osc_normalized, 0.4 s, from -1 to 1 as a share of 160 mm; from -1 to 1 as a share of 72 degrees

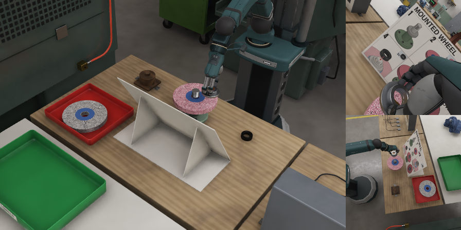R 730 124 180, 0 0 -100, 99 16 0, 41, tips 15 19 124, 22 74 125, 4 75 125. Base. Camera 1902 752 1180, -62 -43 -65, -59 81 4

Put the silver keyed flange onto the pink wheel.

[-0.017, -0.350, -0.049, 0.000, -0.002, -0.066, 0.46, 0.000, 0.000, 0.000, 0.000, 0.000, 0.000, 0.000, 0.000, 0.000, 0.000, 0.000, 0.000]
